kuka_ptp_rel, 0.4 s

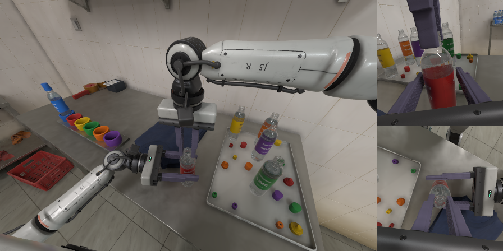R joints 110 -1 -94 85 -70 88 -99, 389 81 194, 0 1 -100, -6 100 1, 26. L joints -2 37 -12 118 -76 54 -66, 395 59 109, 25 -95 -16, -97 -25 0, 70. Torso joints 347. Base. Head 14 40. Camera 153 20 506, 74 18 -64, 24 -97 0

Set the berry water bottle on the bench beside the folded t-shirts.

R: PTP_REL {A1 0.03, A2 -0.30, A3 -0.22, A4 -0.07, A5 -0.22, A6 0.05, A7 0.13}
R: GRIP(43.3)
L: PTP_REL {A1 0.24, A2 0.35, A3 -0.18, A4 0.27, A5 -0.47, A6 -0.10, A7 0.73}
L: GRIP(65.6)
